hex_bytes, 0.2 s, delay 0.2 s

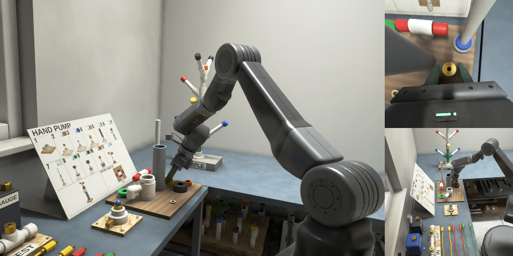R -68 436 1135, -46 88 8, 18 1 98, 46. Base. Camera 476, 1 20 98, 100 -6 0

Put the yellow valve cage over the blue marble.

7FE8007FF7F07EC7F7F32800800800
